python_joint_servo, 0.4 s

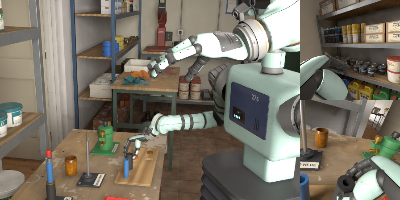R joints -28 35 13 119 33 -59 89, 314 -467 72, 41 26 -87, 54 -84 0, 25, tips 13 19 105, 20 56 106, 5 56 106. L joints 16 123 14 113 107 -45 97, 464 306 610, 53 -52 -68, -83 -47 -29, 81, tips 13 10 103, 18 -89 104, 3 -89 105. Torso joints 333. Base. Camera 676 786 719, -32 -90 -29, -94 33 3
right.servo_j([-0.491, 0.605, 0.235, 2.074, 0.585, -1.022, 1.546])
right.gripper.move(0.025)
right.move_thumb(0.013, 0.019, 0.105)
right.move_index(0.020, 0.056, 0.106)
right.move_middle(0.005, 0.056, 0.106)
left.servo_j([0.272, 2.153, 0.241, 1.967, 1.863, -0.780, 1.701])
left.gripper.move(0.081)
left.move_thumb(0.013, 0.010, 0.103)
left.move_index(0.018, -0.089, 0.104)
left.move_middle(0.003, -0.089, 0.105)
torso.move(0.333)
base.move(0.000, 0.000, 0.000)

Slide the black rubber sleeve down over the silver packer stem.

right.servo_j([-0.445, 0.636, 0.299, 2.192, 0.686, -1.258, 1.667])
right.gripper.move(0.010)
right.move_thumb(0.014, 0.031, 0.102)
right.move_index(0.019, 0.051, 0.104)
right.move_middle(0.005, 0.050, 0.103)
left.servo_j([0.270, 2.154, 0.242, 1.966, 1.863, -0.778, 1.700])
